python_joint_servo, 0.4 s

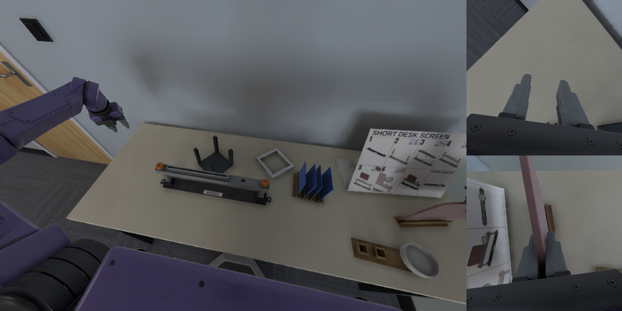R joints 135 73 16 62 75 69 46, 454 -754 171, 8 -39 -92, -98 -19 0, 11. L joints 140 73 31 82 70 79 18, 545 583 243, 28 20 -94, 59 -81 0, 38. Torso joints 759. Base. Camera 124 13 708, 60 11 -79, 18 -98 0
right.servo_j([2.364, 1.271, 0.278, 1.081, 1.306, 1.208, 0.804])
right.gripper.move(0.011)
left.servo_j([2.447, 1.268, 0.545, 1.426, 1.213, 1.371, 0.323])
left.gripper.move(0.038)
torso.move(0.759)
base.move(0.000, 0.000, 0.000)

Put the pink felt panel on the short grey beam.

right.servo_j([2.457, 1.275, 0.243, 1.146, 1.250, 1.256, 0.808])
right.gripper.move(0.001)
left.servo_j([2.447, 1.270, 0.545, 1.425, 1.213, 1.371, 0.322])
